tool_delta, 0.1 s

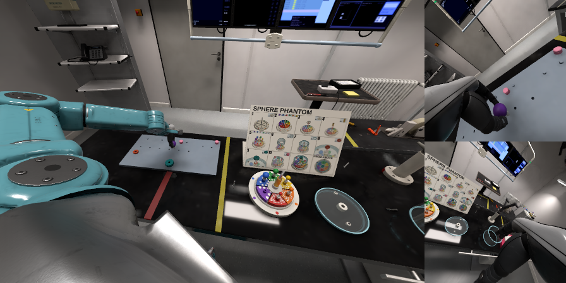R 474 144 -68, 0 100 0, 63 0 77, 96, tips 15 -12 123, 21 106 124, 4 106 125. L -201 486 533, 0 100 -1, 8 -1 -100, 16, tips 15 -25 124, 16 -66 125, 6 -44 63. Base. Head 39 42. Camera 571, 0 67 74, 100 0 0

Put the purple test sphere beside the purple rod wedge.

R500500500 L551535488499500495485t500493498i501507498m500500499 B500500500
